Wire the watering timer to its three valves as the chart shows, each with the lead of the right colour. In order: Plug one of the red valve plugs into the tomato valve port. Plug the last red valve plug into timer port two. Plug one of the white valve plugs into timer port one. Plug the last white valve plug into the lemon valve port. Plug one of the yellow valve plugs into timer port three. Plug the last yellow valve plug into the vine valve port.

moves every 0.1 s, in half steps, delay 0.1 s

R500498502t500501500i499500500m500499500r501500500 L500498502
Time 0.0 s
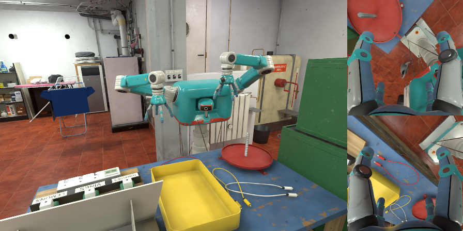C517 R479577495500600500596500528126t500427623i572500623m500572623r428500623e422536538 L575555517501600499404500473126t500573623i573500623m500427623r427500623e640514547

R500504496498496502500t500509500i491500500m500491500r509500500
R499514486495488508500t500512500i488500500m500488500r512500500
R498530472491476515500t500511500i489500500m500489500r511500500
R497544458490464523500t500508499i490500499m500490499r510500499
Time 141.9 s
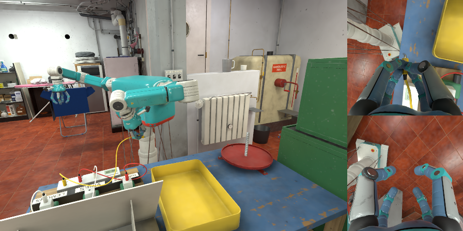C517 R302568570500600500468500595048t500469623i531500623m500530623r470500623e313533639 L454579447516591539591501459004t500503620i506500622m500485621r486500621e514532448

L440444420494522555500t500480484i466500468m500530477r530500477e488488499
L438458416490522557500t500477480i464500462m500533472r533500472
L436470416488524559500t500475477i461500456m500536467r536500467
L436488414484524559500t500474475i461500453m500537464r537500464
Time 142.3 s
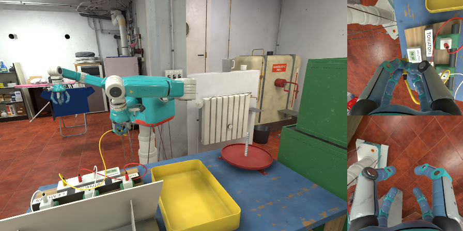C517 R302568570500600500468500595048t500469623i531500623m500530623r470500623e313533639 L439571428482593532574534442003t500502620i505500622m500485621r486500621e511532447

L434504415482524559500
L436526416480522556500e479536491
L438546420478520554500
L445570428477516548500
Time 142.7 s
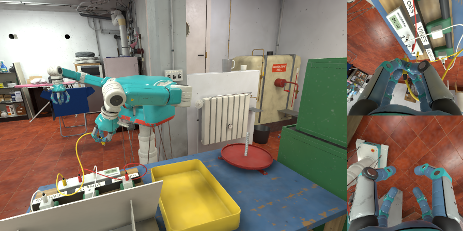C517 R302568570500600500468500595048t500469623i531500623m500530623r470500623e313533639 L426576411454585525549548427003t500502620i505500622m500485621r486500621e505540445

L455588439481512540500
L469590456486510527500
L478586474489506517500
L487570485495502510500
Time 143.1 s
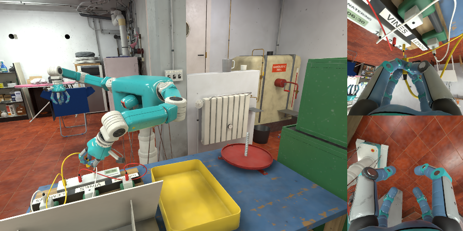C517 R302568570500600500468500595048t500469623i531500623m500530623r470500623e313533639 L418594400438576520532548418003t500502620i505500622m500485621r486500621e499554444

L495556492496500504500t500478481i464500463m500533473r533500473e490526501
L498542496498500502500t500481485i468500471m500528479r528500479
L500532498
L500518500
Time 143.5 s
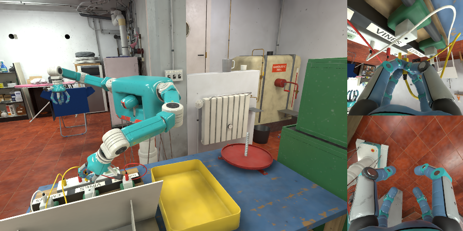C517 R302568570500600500468500595048t500469623i531500623m500530623r470500623e313533639 L417606399436575520530547417003t500502620i506500622m500485621r486500621e497559445

hold
hold
hold
L504512500498500496500
L504524500495500492500
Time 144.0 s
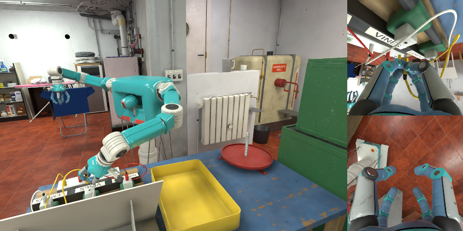C517 R302568570500600500468500595048t500469623i531500623m500530623r470500623e313533639 L417607399437576519531546417003t500502620i506500622m500485621r486500621e496560445

L504524500
L502516500498498498500
L502512502
L502510502
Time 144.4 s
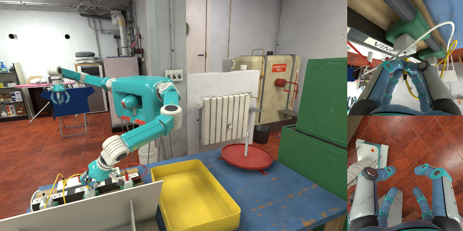C517 R302568570500600500468500595048t500469623i531500623m500530623r470500623e313533639 L418612398439578517533544417004t500502620i506500622m500485621r486500621e496562445

L500512502m500529479
L498516502500500498500t500478482i465500465m500532474r532500474
L498520502500502496500t500476478i462500459m500535469r535500469
L498524502500502494500t500474475i460500453m500538464r537500464
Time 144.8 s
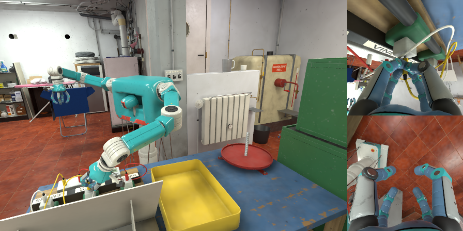C517 R302568570500600500468500595048t500469623i531500623m500530623r470500623e313533639 L418613398439578517533544416003t500502620i506500622m500485621r486500621e495562445

L498528502500500494500
L498530502
L498524502500500496500
hold
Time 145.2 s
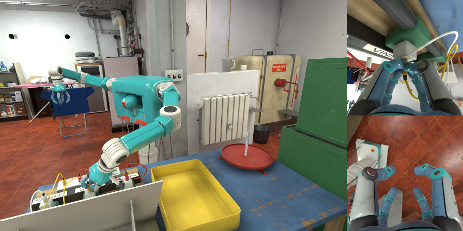C517 R302568570500600500468500595048t500469623i531500623m500530623r470500623e313533639 L418614398441579516533543416003t500502620i506500622m500485621r486500621e495563445

L498516502502500498500
L498510502502500500500
L498508502
L498508502500500500500
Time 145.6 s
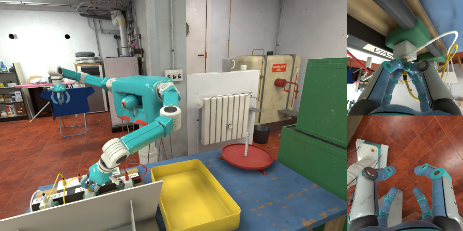C517 R302568570500600500468500595048t500469623i531500623m500530623r470500623e313534639 L418614398440578517533543416003t500502620i506500622m500485621r486500621e495563445

hold
hold
L498500502
L498494502
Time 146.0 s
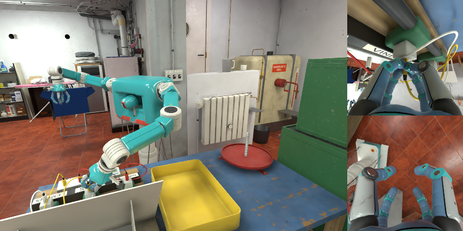C517 R302568570500600500468500595048t500469623i531500623m500530623r470500623e313533639 L418614398440578517533543416003t500502620i505500622m500485621r486500621e495563445

hold
L498494502
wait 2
L500496500t500477479i463500460m500535469r535500469
L500498500t500493492i480500482m500521486r521500486
Lt500514502i507500498m500500499r499500500
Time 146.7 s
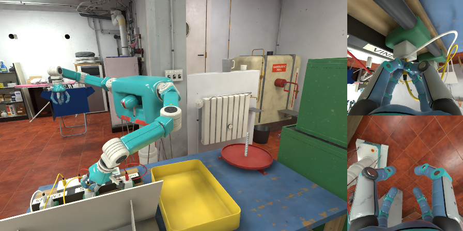C517 R302568570500600500468500595048t500469623i531500623m500530623r470500623e313533639 L418614398441579517533543416004t500503619i506500622m500485621r486500621e495563445

Lt500521504i518500501m500491503r490500503
L502498500m500490503r489500503
L502496500m500490502r490500502
L504494500m500495501r496500501
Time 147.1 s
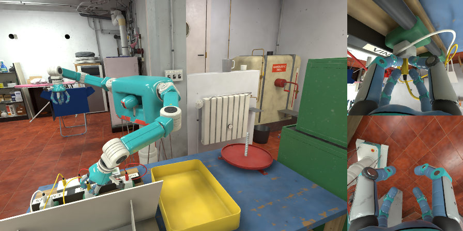C517 R302568570500600500468500595048t500469623i531500623m500530623r470500623e313533639 L418614398440578517533543416032t500522623i521500623m500476623r476500623e495563445

L504492500m500499500r499500500
Lm500501500r501500500
hold
L502496502m500501500
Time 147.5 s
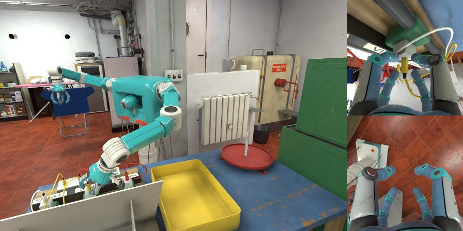C517 R302568570500600500468500595048t500469623i531500623m500530623r470500623e313533639 L418613398440578517533543416035t500523623i524500623m500475623r475500624e495562445

Lr501500500
L504496500t500504500i504500500m500497500r497500500
L510486497t500512500i512500500m500489500r489500500
L520470497t500516500i516500500m500485500r485500500
